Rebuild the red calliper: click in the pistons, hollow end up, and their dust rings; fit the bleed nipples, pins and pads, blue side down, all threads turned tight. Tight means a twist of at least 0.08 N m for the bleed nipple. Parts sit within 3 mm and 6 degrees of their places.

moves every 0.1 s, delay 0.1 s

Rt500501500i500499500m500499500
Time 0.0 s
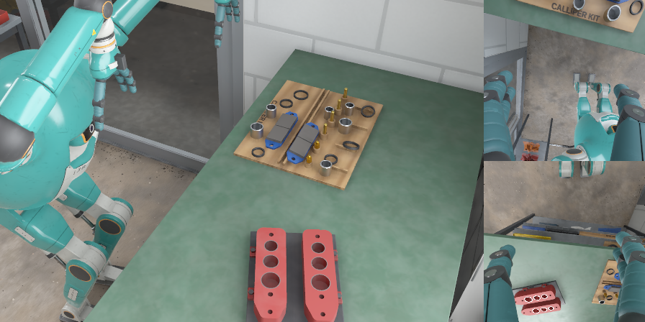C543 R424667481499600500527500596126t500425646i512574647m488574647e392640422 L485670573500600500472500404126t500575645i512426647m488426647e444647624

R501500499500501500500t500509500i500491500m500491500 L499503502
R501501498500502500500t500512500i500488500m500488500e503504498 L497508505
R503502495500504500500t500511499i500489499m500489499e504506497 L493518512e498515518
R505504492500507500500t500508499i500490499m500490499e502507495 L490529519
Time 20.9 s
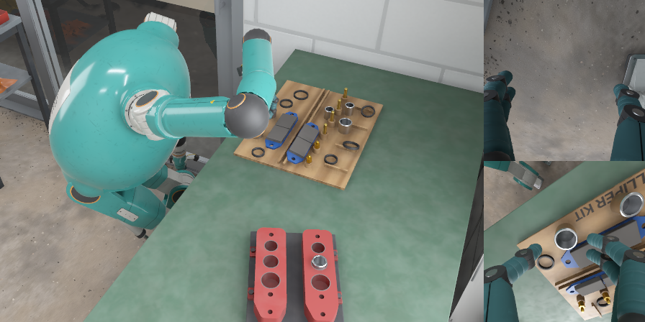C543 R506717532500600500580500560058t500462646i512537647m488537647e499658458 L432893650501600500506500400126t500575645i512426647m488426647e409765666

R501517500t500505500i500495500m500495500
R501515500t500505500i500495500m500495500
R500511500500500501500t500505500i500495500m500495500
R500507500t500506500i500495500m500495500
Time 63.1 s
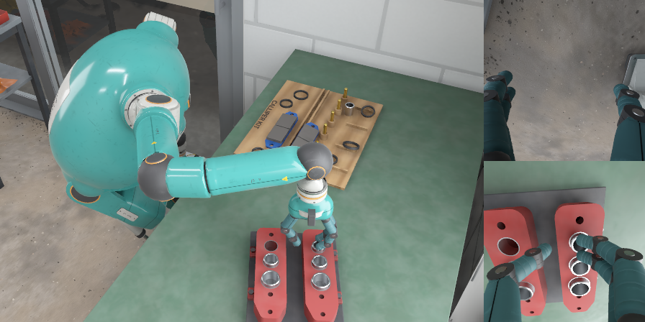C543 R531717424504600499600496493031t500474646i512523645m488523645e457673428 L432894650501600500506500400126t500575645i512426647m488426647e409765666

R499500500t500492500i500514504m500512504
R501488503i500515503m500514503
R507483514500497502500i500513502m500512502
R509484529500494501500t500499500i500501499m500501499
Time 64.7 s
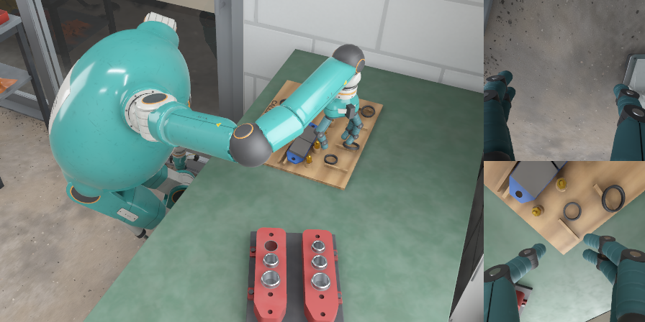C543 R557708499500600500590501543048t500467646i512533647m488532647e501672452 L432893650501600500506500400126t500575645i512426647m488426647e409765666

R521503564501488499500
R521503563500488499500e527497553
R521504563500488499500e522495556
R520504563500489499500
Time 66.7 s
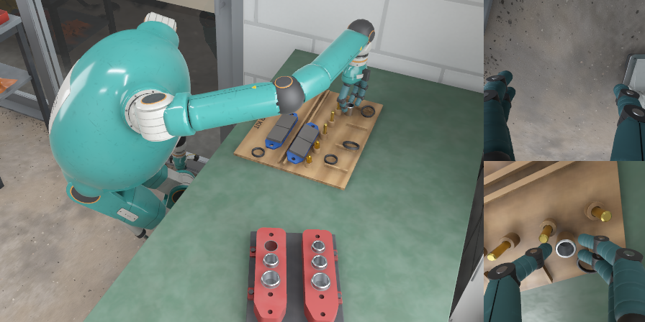C543 R576724557501600500568500573031t500476646i512525647m488525647e523679507 L432893650501600500506500400126t500575645i512426647m488426647e409765666

R500501500t500506500i500495500m500495500
Rt500506500i500495500m500495500
Rt500503500i500495500m500495500
Rt500504498i500498499m500498499
Rt500510496i500494498m500494498
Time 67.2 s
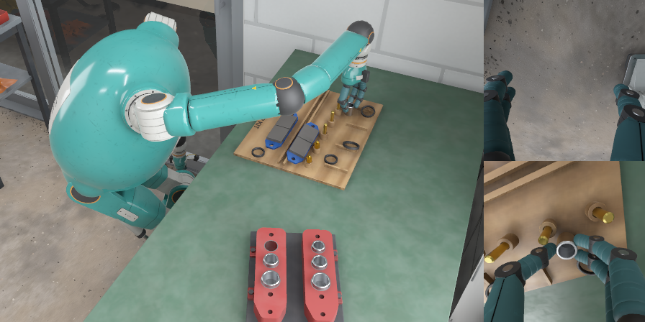C543 R576725557501600500568500573021t500481646i512520647m488520647e523680506 L432893650501600500506500400126t500575645i512426647m488426647e409765666

Rt500516493i500490496m500489496
Rt500516493i500488496m500487496
Ri500487495m500487495
Rt500515494
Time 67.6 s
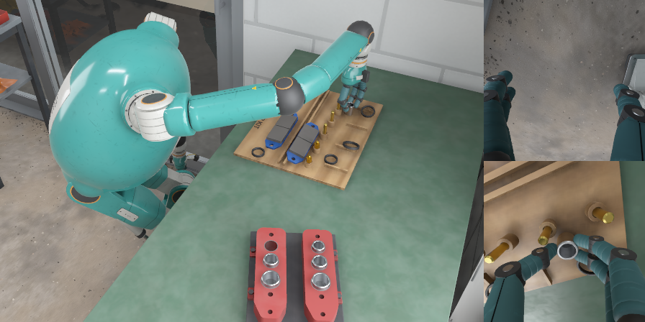C543 R576725557501600500568500573019t500484645i512520646m488519647e523680506 L432893650501600500506500400126t500575645i512426647m488426647e409765666

R500499500
R500493500
R500485500
R500477500e496484505
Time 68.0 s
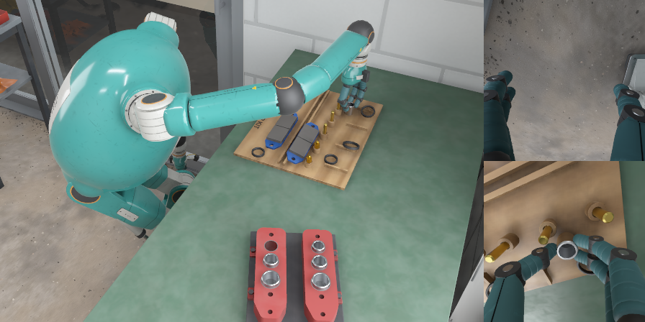C543 R576724557500600500568500573018t500483645i512519646m488519646e523679506 L432893650501600500506500400126t500575645i512426647m488426647e409765666

R499472500
R497469496500501500500
R494470488500503500500
R488479472500506500500
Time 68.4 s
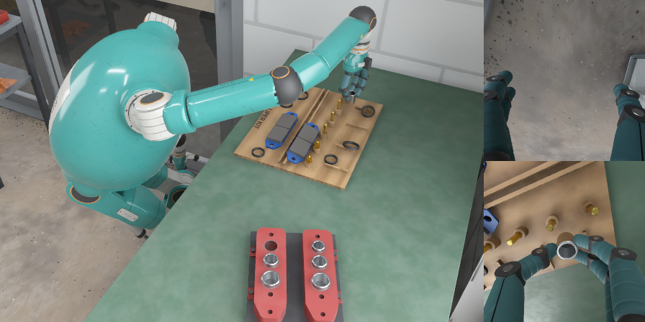C543 R576713557500600500569500573018t500483645i512519646m488519646e522673508 L432893650501600500506500400126t500575645i512426647m488426647e409765666

R480490458501508500500
R475496446501510501500e489494433
R472495441500511501500e481490433
R470495440500511501500e476493436
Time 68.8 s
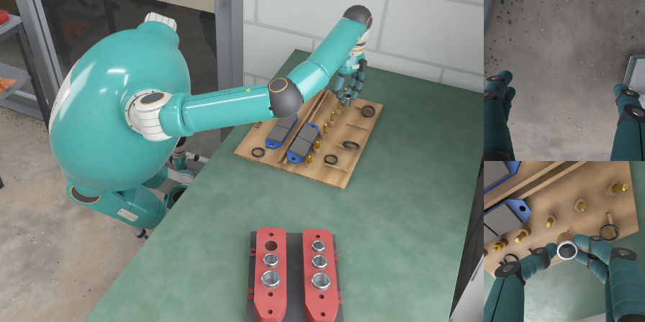C543 R568707540501600501576499565018t500483645i512519646m488519646e519670488 L432893650501600500506500400126t500575645i512426647m488426647e409765666

R471497440500511501500e472500439
R471497439500512501500e469502444
R471497439500512501500e465500449
R471498440500511501500
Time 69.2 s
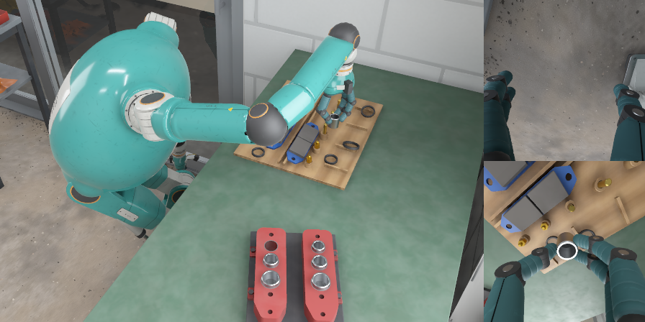C543 R557705518501600500585499553018t500483645i512519646m488519646e507669461 L432893650501600500506500400126t500575645i512426647m488426647e409765666

R471499440500511501500
R471500440500512501500
R472500440500512500500
R472501440500511500500
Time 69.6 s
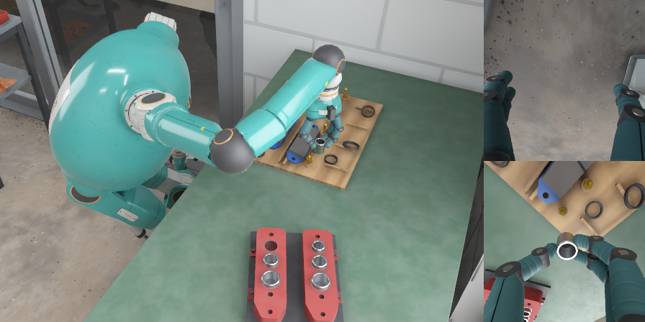C543 R542705488500600500594500535018t500483645i512519646m488519646e489670442 L432893650501600500506500400126t500575645i512426647m488426647e409765666

R471502440500511501500
R471503440500511501500
R471503439500511500500
R471503439500511500500
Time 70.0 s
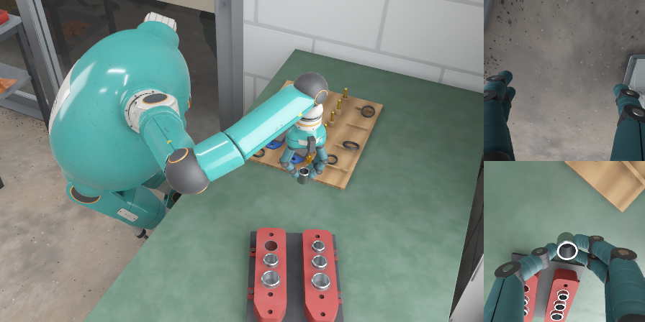C543 R529706463500600501598500519018t500483645i512519646m488519646e467672431 L432893650501600500506500400126t500575645i512426647m488426647e409765666

R471504440499512501500
R472505442499511501500e461504495
R474506447500510500500e467505497
R481510459500508500500
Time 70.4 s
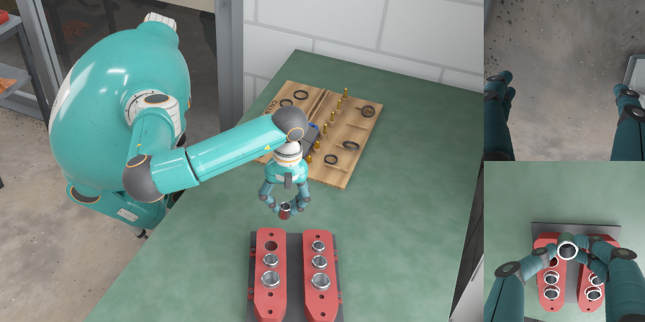C543 R517707437500600501600500502018t500483645i512519646m488519646e447673427 L432893650501600500506500400126t500575645i512426647m488426647e409765666

R488514474499505500500
R494510488
hold
R500500500
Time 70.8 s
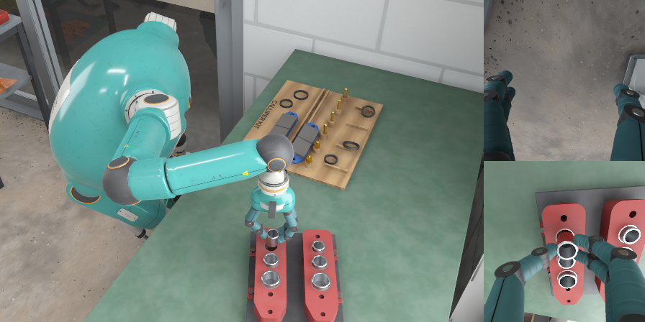C543 R511712425501600500600499494018t500483645i512519646m488519646e439673427 L432893650501600500506500400126t500575645i512426647m488426647e409765666

hold
hold
R499501501
R499503502500500501500
R499504501
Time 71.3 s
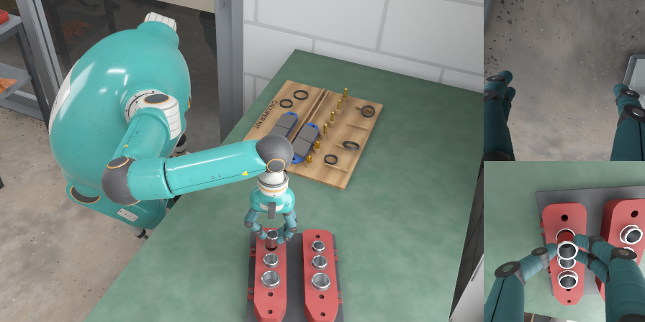C543 R510712425500600500600500494018t500483645i512519646m488519646e439673427 L432893650501600500506500400126t500575645i512426647m488426647e409765666

R500504501
R500504500
R500504500
R500505500
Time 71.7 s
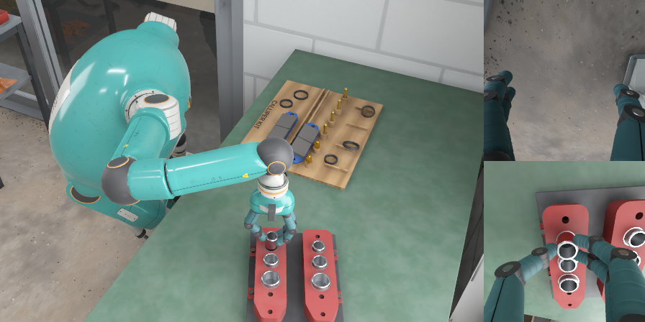C543 R510714425500600500600500494018t500483645i512519646m488519646e438673427 L432893650501600500506500400126t500575645i512426647m488426647e409765666

R500505500
R500505500
R500507500
R500500500500500500500
